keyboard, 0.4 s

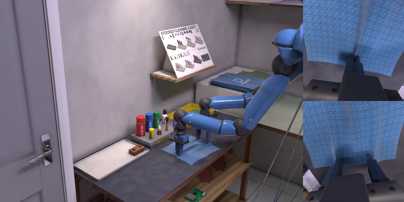R 308 911 1741, 0 100 0, -71 0 70, 60. L 155 925 1596, 0 100 0, 71 0 -70, 2. Base. Camera 938, 0 36 93, 100 0 0

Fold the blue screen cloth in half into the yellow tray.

R> f6 s3 e1 x12 L> x2
